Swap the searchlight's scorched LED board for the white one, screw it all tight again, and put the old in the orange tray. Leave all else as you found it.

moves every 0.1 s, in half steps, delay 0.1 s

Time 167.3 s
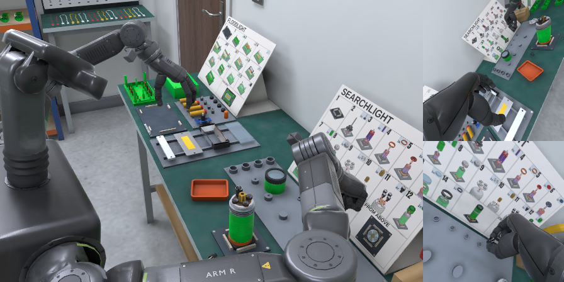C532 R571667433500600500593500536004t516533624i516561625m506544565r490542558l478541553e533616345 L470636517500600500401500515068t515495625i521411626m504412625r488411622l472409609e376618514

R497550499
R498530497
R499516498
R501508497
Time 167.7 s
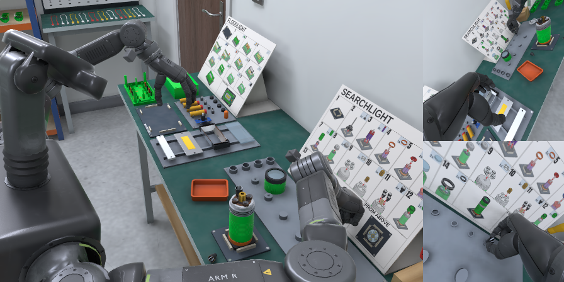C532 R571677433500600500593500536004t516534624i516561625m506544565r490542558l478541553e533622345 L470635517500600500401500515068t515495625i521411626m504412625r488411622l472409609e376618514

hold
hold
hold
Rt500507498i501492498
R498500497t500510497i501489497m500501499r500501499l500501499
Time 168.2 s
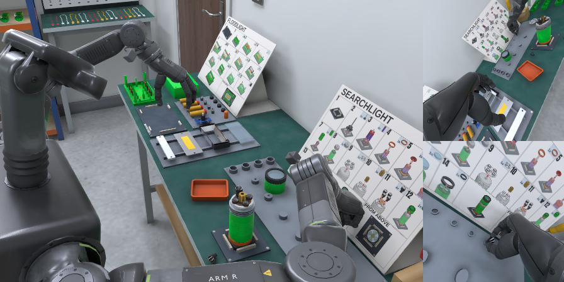C532 R572677433501600500593499536004t516534624i516561625m506544565r490542558l478541553e533622345 L470635517500600500401500515068t515495625i521411626m504412625r488411622l472409609e376618514

R498502497m500501498
R498506497t501511497i502488496r499501498l500501498
R501508497i502489496
R501510497
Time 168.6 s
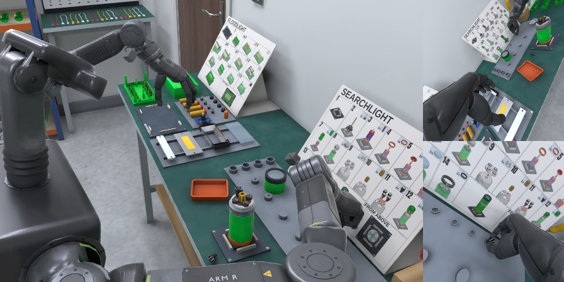C532 R571678433501600500593499536004t516533624i516560625m506545563r490543556l478542551e533623345 L470635517500600500401500515068t515495625i521411626m504412625r488411622l472409609e376618514

R499508498
R499504498
R499500498
hold
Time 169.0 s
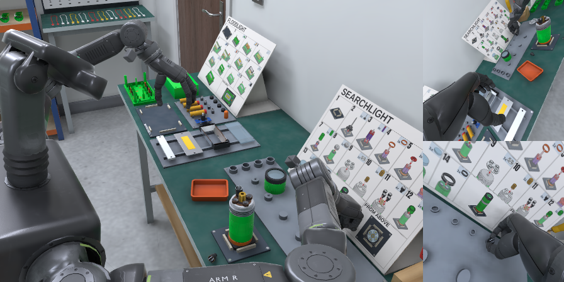C532 R571680433501600500593499536003t516534624i516559625m506545563r489543556l478542551e533623346 L470635517500600500401500515068t515495625i521411626m504412625r488411622l472409609e376618514

hold
Rt500506499i500495499
Rt500501500i500499500
Rt500499500i500501500
Ri500501500
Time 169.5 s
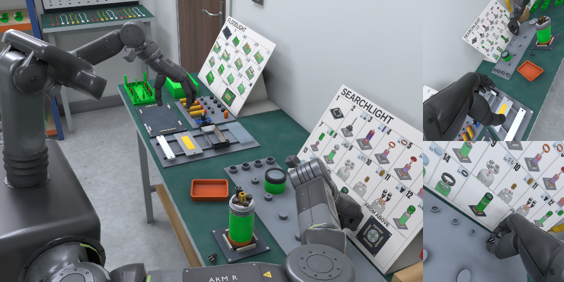C532 R571680433501600500593499536005t516532625i516560625m506545563r489543556l478542551e533623346 L470635517500600500401500515068t515495625i521411626m504412625r488411622l472409609e376618514

Rt500498499i500502499
Rt500498500i500502500
Rt500497500i500502500
Rm500500502r500499502l500499501
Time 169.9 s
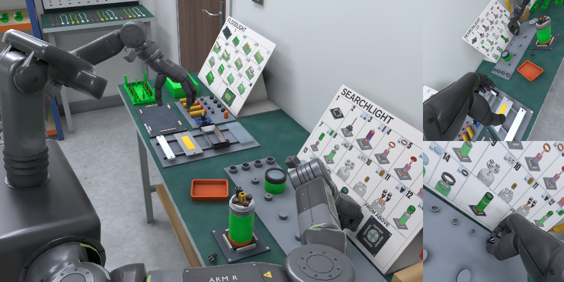C532 R571680433500600500593500536008t516530624i516563625m506545563r489543556l478542551e533623346 L470636517500600500401500515068t515495625i521411626m504412625r488411622l472409609e376618514

Ri500501500l501498503
Ri500501500m500499507r500498506l501498506
Rm500499504r500499504l500500504
Ri499501500l500500503
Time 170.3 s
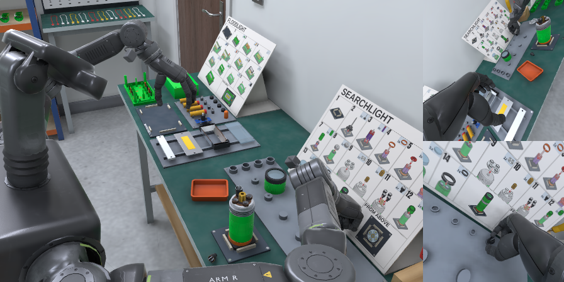C532 R571680433501600500593499536010t515529625i516564625m506544569r490541561l478540556e533623346 L470635517500600500401500515068t515495625i521411626m504412625r488411622l472409609e376618514

Rm500499504r500500502l500500502
R498496497
R498484497r500500502l501500502
R501470497m500500502r500500502
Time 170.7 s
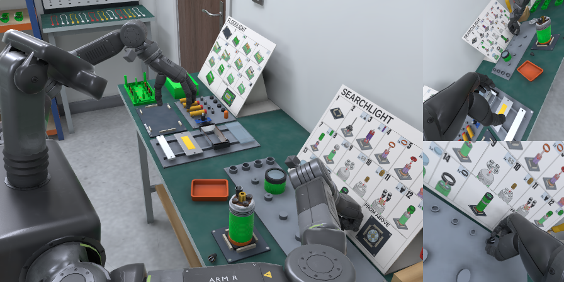C532 R571679433501600500593499536010t515529625i515565625m506542572r490541563l478540558e533623345 L470636517500600500401500515068t515495625i521411626m504412625r488411622l472409609e376618514

R499452498m500501502r500500502
R492440498r500500502l500499501
R469428500
R443422499
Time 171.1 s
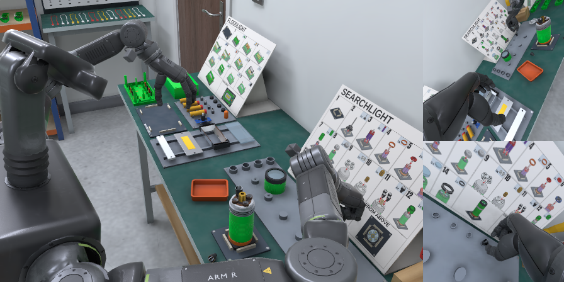C532 R569668433501600500593499536011t515529625i515565625m507543574r490540566l478539559e533618345 L470635517500600500401500515068t515495625i521411626m504412625r488411622l472409609e376618514

R418426500e495454496
R402434501
R393442502499498503500
R390444504499498503500
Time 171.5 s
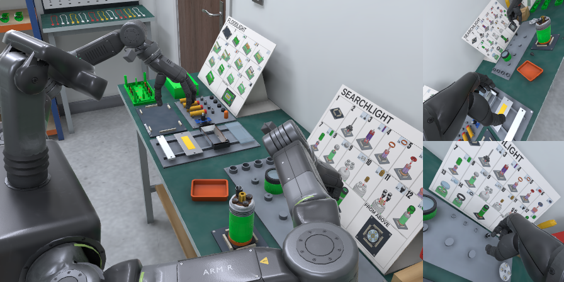C532 R551654434501600501593499536011t515529625i515565625m507543574r490540566l478539560e532609344 L470635517500600500401500515068t515495625i521411626m504412625r488411622l472409609e376618514

R392446503
R392446503
R389444502
R391448501498498501500
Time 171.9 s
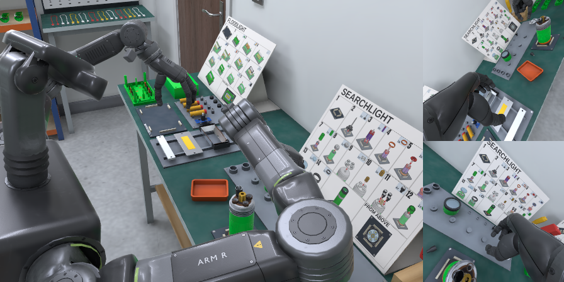C532 R529644434501600500593499537011t515529625i515565625m507543574r490540566l478539560e530601349 L470635517500600500401500515068t515495625i521411626m504412625r488411622l472409609e377618514

R400462500
R418484500
R451508500
R480524498
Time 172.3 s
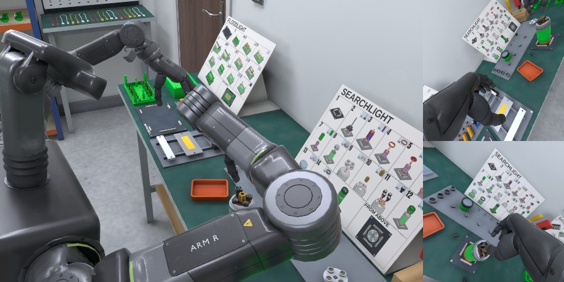C532 R513640435501600500593499537011t515529625i515565625m507543574r490540566l478539560e527597355 L470635517500600500401500515068t515495625i521411626m504412625r488411622l472409609e377618514

R496522498
R501512497
hold
hold
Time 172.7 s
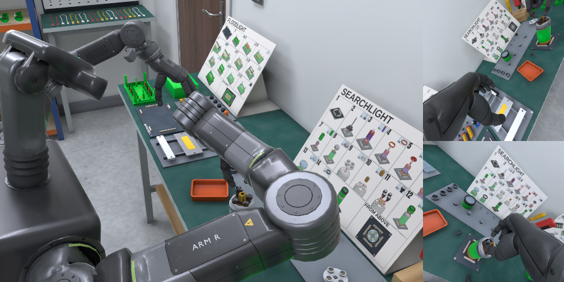C532 R513643435500600500593500538011t515529625i515565625m507543574r490540566l478539560e528598355 L470636517500600500401500515068t515495625i521411626m504412625r488411622l472409609e377618514

hold
hold
R499508498
R499516498
R499520498
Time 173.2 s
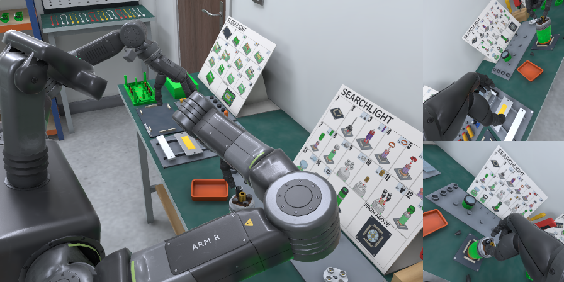C532 R513644435500600500593500537011t515529625i515565625m507543574r490540566l478539560e528599356 L470635517500600500401500515068t515495625i521411626m504412625r488411622l472409609e377618514

R499516498t499503500i500497500
R499512498t500505500i501495500
R498510497t500505500
Rt500505500i501495500
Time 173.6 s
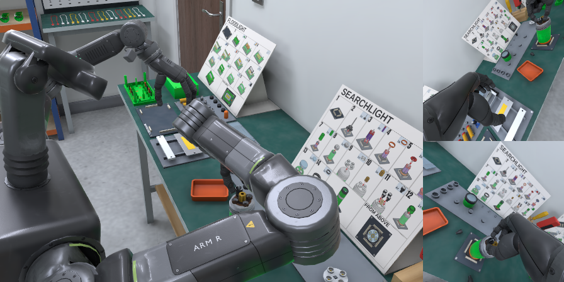C532 R512648435500600500593500537007t515531625i515563625m507543574r490540566l478539560e528601356 L470635517500600500401500515068t515495625i521411626m504412625r488411622l472409609e377618514

Rt500504499i500496499m500500499r500500499
R501498497t500505498i500495498m500500497r500500497l501501497
hold
Rt500507498i501493498m500500497r500500497
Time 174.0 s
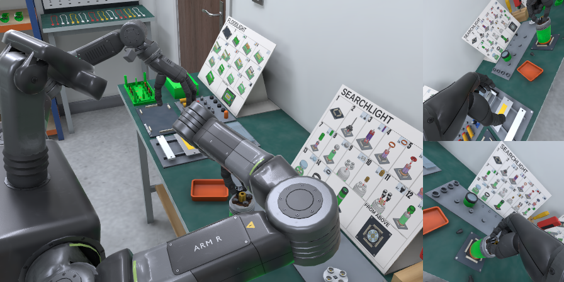C532 R512649435500600500593500538004t515533625i515561625m507544573r490540565l478539559e528601356 L470635517500600500401500515068t515495625i521411626m504412625r488411622l472409609e377618514

Rm500500497r500500497l500500498
Rm500500497l500500498
Rm500500497r500501497l500500498
Rt501508498m500500497l500501498
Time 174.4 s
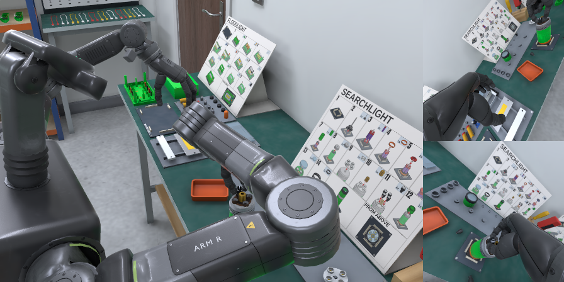C532 R512649435500600500593500538004t515533624i516560625m507544569r490540561l478540555e528601356 L470635517500600500401500515068t515495625i521411626m504412625r488411622l472409609e377618514

R499492498r500501498
R499484498m500500498
R499472498
R500460496
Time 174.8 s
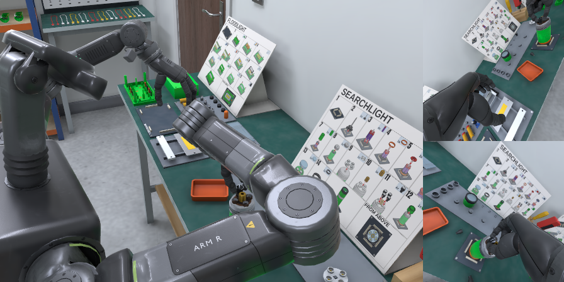C532 R512647435500600500593500537003t515534624i516560625m507544566r490541559l478541554e528600356 L470635517500600500401500515068t515495625i521411626m504412625r488411622l472409609e377618514

R511452498
R534450503
R564470508
R587506513
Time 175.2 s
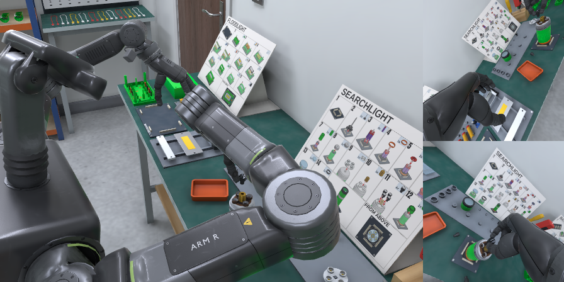C532 R517638436500600500593500537003t515534624i516560625m507544566r490541559l478541554e527597354 L470635517500600500401500515068t515495625i521411626m504412625r488411622l472409609e377618514

R600534514501502502500
R605546515
R604546517
R603546515
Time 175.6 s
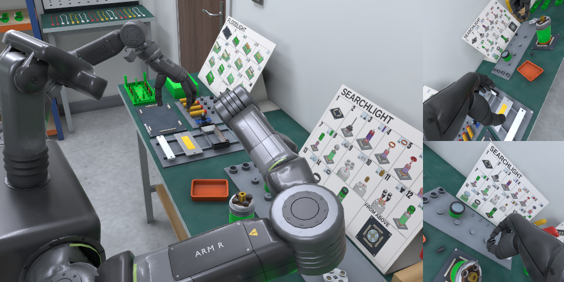C532 R537645439499600499593502537003t515534624i516560625m507544566r490541559l478541554e530604352 L470636517500600500401500515068t515495625i521411626m504412625r488411622l472409609e377618514

R603546515
R603548515
R593558514
R577576512
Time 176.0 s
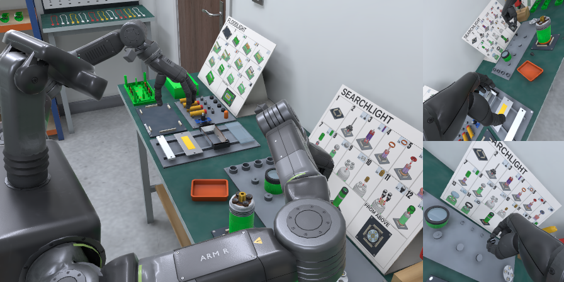C532 R555653443498600499593502537003t515534624i516560625m507544566r490541559l478541554e531609354 L470635517500600500401500515068t515495625i521411626m504412625r488411622l472409609e376618514

R551586507
R524584502
R504568500
R499548498
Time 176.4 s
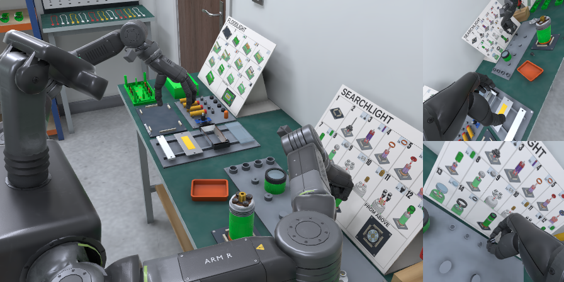C532 R567669445499600499593502537003t515534624i516560625m507544566r490541559l478541554e531618356 L470636517500600500401500515068t515495625i521411626m504412625r488411622l472409609e376618514

R499528498
R499516498502502499500
R499508498
hold
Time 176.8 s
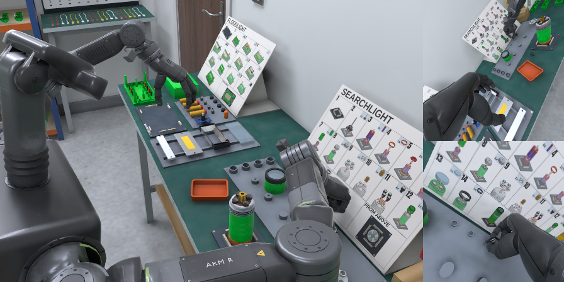C532 R567677445499600500593501536003t515534624i516560625m507544566r490541559l478541554e532622356 L470635517500600500401500515068t515495625i521411626m504412625r488411622l472409609e376618514

hold
hold
R499498498t502511497i502489497m500501499r500501499l501500499
R499502498t502512497i502488497m500501498r500501498l500501498
R499506498i502488496
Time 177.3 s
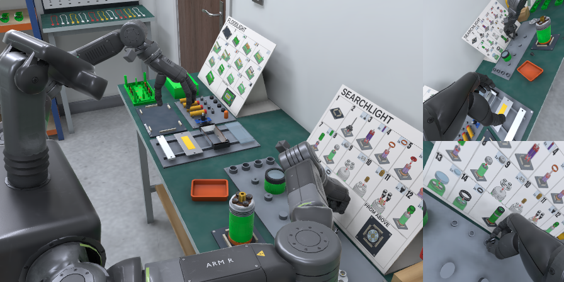C532 R567677445499600500593500536003t515534624i516560626m507545565r490542558l478541553e532622357 L470635517500600500401500515068t515495625i521411626m504412625r488411622l472409609e376618514

R499508498m500500498r500501498
R499508498t501512496
R498508497
R498506497
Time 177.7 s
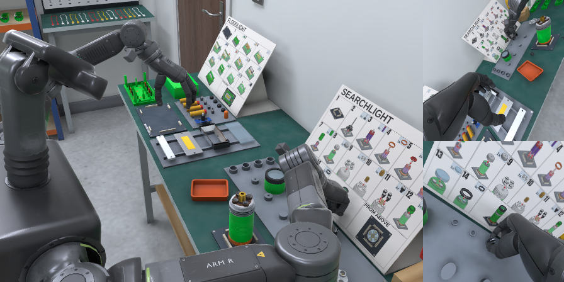C532 R567679445499600500593500536003t515534624i516560625m507545563r490543556l478542552e532623357 L470635517500600500401500515068t515495625i521411626m504412625r488411622l472409609e376618514

hold
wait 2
Rt501506498i501494498
Rt500499500i500499500
Ri500501500
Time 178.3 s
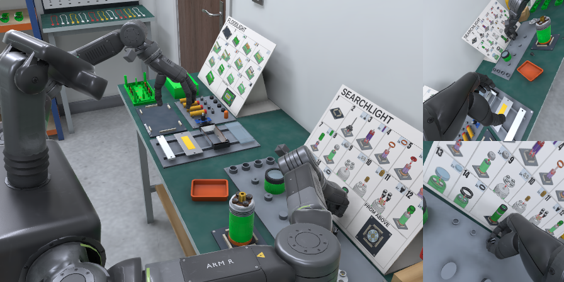C532 R567680445499600500593500536004t515534624i516560625m507545563r490543556l478542552e532624357 L470635517500600500401500515068t515495625i521411626m504412625r488411622l472409609e376618514

Rt500499500i500502500
Rt500498500i500502500
Rt500497500i500503500
Rt500497500
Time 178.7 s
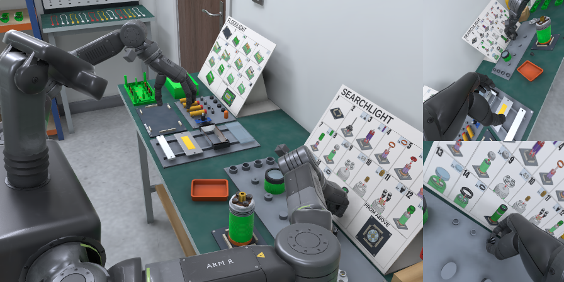C532 R567680445499600500593500536007t515531624i516562625m507545563r490543556l478542552e532624357 L470635517500600500401500515068t515495625i521411626m504412625r488411622l472409609e376618514

Ri499502500m500498503r500498504l500499501
Rm500499506r500499503l501497503
Rr500497504l500499503
Rm499500504r500499505l501499506
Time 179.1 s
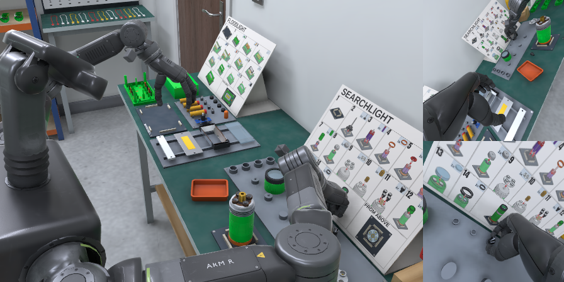C532 R567680445499600500593500536010t515529624i515565626m507543567r490541559l478540553e532624357 L470635517500600500401500515068t515495625i521411626m504412625r488411622l472409609e376618514

hold
Rm500500502r500500504l501499504
Rm500500502
Rm500500502r500500502l500500501
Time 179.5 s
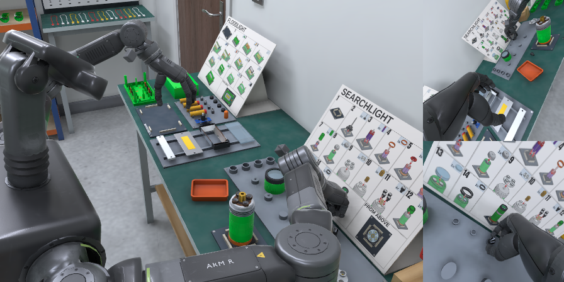C532 R567680445499600500593500536010t515529624i515565626m506543570r490540565l479539559e532624357 L470635517500600500401500515068t515495625i521411626m504412625r488411622l472409609e376618514

R501496497m500500502
R501486497m500500502
R499472498m500500502
R499456498m500500502
R495444496m500501502
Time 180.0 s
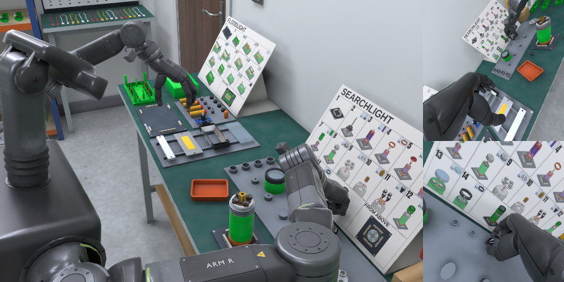C532 R567677445499600500593500536010t515529624i515565626m507543573r490540566l479539559e532621357 L470635517500600500401500515068t515495625i521411626m504412625r488411622l472409609e376618514

R479430492500506500500
R454422486500514500500
R432422481500532500500
R415428477500550500500
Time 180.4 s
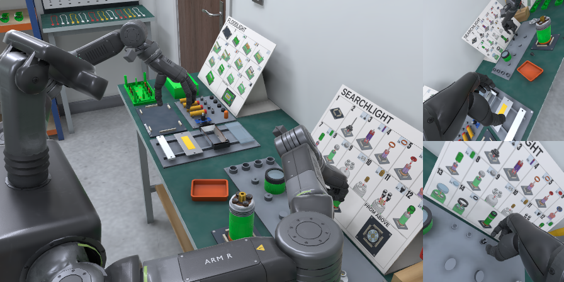C532 R563665444500600501595500532010t515529624i515565626m507543574r490540566l479539560e531616356 L470635517500600500401500515068t515495625i521411626m504412625r488411622l472409609e376618514

R408436476498564501500
R409442478498570501500e473442552
R411446477498572501500e462422553
R410444475497574499500e450408556 Le500498500
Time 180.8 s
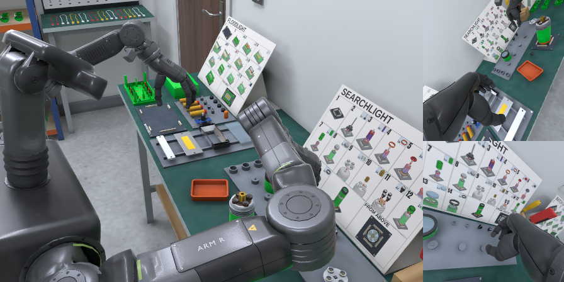C532 R543651439500600501599500486010t515529624i515565626m507544574r490540566l479539560e526602364 L470636517500600500401500515068t515495625i521411626m504412625r488411622l472409609e376618514

R409444473497572499500e442408551
R409448473498568501500e438412545 Le501496502
R417466475498556501500e443426533 L500498496
R435486481498538501500e452444525
